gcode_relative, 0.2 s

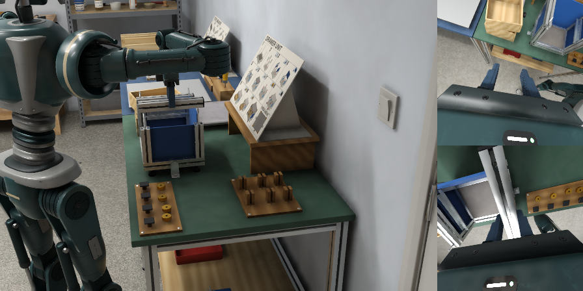R 381 -202 1079, 0 0 -100, -70 -71 0, 29. L 354 323 1151, 50 -41 -77, -64 -77 0, 46. Base. Camera -870 -1246 1641, 75 52 -41, 56 -83 -2

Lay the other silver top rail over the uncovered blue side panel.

T1 G91 G1 X0.1 Y-0.1 Z-3.8 A-0.1 B0.3 C0.0 S0.0
